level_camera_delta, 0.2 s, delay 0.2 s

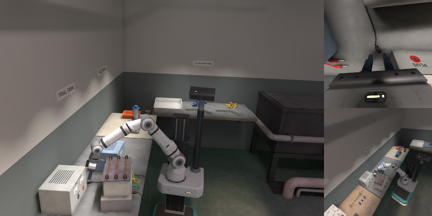R -459 989 1444, -24 97 -2, 11 0 -99, 29. Base. Camera 1048, 1 31 95, 100 -4 0

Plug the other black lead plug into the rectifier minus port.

R500539500500501500500 B500500500
